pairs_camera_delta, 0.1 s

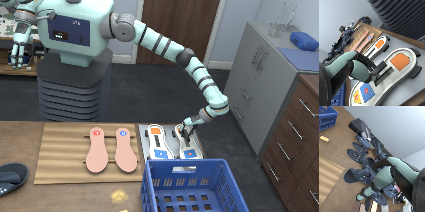R -442 -156 1043, -16 80 58, -10 57 -81, 81, tips 13 -10 103, 18 89 104, 3 90 105. L 121 125 1398, -17 80 58, 97 4 24, 13, tips 13 -26 104, 18 -51 106, 4 -52 105. Base. Camera 961, 16 -80 -58

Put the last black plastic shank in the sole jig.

R: position x=+0 y=+0 z=+0 rotation rx=+0.1 ry=+0.0 rz=+0.0 | L: position x=+4 y=+13 z=+11 rotation rx=+0.3 ry=+0.4 rz=-0.5 grip=-13 thumb thumb_x=+0 thumb_y=-4 thumb_z=-1 index index_x=-1 index_y=+4 index_z=-1 middle middle_x=+0 middle_y=+2 middle_z=-1
